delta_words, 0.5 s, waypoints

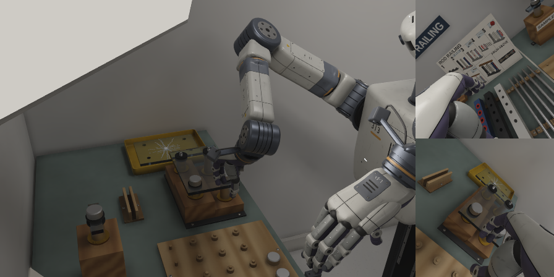R 52 640 863, -1 100 0, -44 -1 90, 45, tips 15 16 124, 24 77 125, 6 77 125, -10 40 66, -21 39 60. L 209 460 470, 0 100 0, 96 0 30, 96, tips 15 12 123, 21 -106 124, 4 -106 125, -13 -107 122, -28 -104 102. Base. Camera 1596, 0 50 87, 100 0 0

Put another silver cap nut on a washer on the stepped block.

R right 86 down 12 near 83 ccw 43 open 1t500500500i500500500m500500500r500500500l500500500 L right 0 B500500500
